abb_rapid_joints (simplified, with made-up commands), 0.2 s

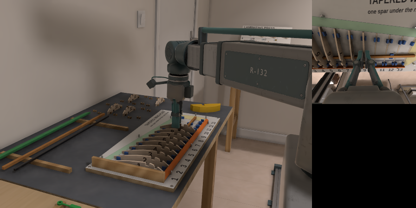R joints 44 87 64 63 0 -88 -44, 470 -405 45, 0 1 -100, 1 -100 -1, 3. Torso joints 659. Camera 171 502 397, 36 -89 -29, -92 -39 2
MoveAbsJ [44.1,87.4,64.2,62.6,0.4,-88.1,-44.5], v10, fine, tool0;
g_MoveTo 3.2;
Set_torso [659.3];

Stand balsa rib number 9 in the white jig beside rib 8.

MoveAbsJ [44.1,86.5,63.6,62.1,0.3,-87.0,-44.4], v40, fine, tool0;
g_MoveTo 0.0;
